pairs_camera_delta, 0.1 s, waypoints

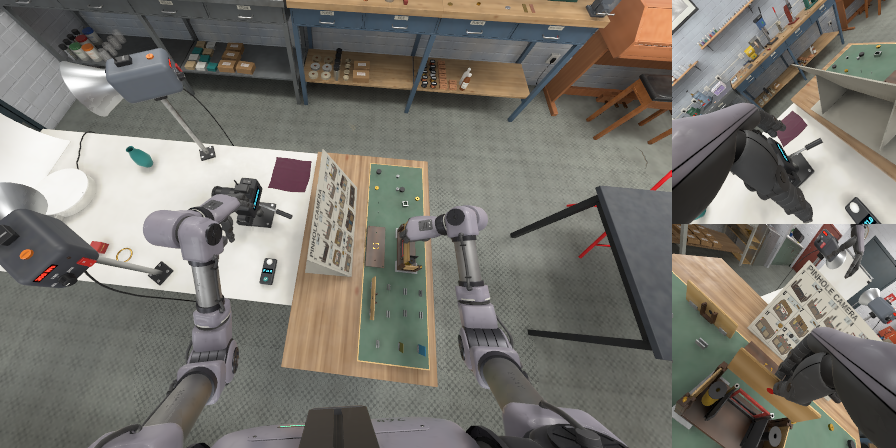R 265 57 806, -3 29 96, -100 -1 -3, 0, tips 15 40 125, 21 55 126, 5 53 125, -12 43 56, -28 40 51. L -285 -9 669, 0 36 93, -29 89 -34, 96, tips 15 12 123, 26 -105 124, 5 -106 125, -16 -106 122, -40 -102 103. Base. Head -3 69. Camera 939, 0 -36 -93

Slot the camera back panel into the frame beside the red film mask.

R: position x=+0 y=+2 z=+5 thumb thumb_x=+2 thumb_y=+12 thumb_z=-4 index index_x=+0 index_y=-6 index_z=-2 middle middle_x=+0 middle_y=-6 middle_z=-3 ring ring_x=+0 ring_y=+0 ring_z=+0 little little_x=+0 little_y=-1 little_z=+1 | L: position x=-1 y=+0 z=+0 rotation rx=-0.2 ry=-0.1 rz=-0.6 | base forward=+0 left=+0 turn_left=+0.0 | head pan=-0.6 tilt=-0.1
